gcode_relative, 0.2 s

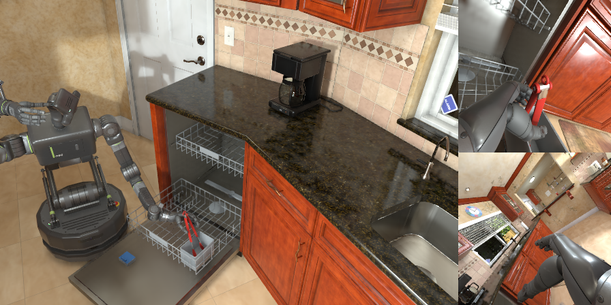R 405 -43 980, 21 97 -10, 97 -20 13, 96, tips 15 -12 123, 21 106 124, 4 106 125, -13 107 122, -28 104 102. L 582 492 236, 89 28 -35, 28 -96 -8, 61, tips 15 -9 125, 21 -85 126, 4 -87 126, -12 -84 122, -27 -85 110. Camera 1919 -14 1667, -73 40 -55, 46 89 2

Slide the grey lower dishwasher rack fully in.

T2 G91 G1 X-19.4 Y0.1 Z4.2 A0.0 B0.0 C0.0 S62.6
T2 M100 (middle) 0.2 1.8 0.3
T2 M100 (little) -0.3 -2.7 -0.1
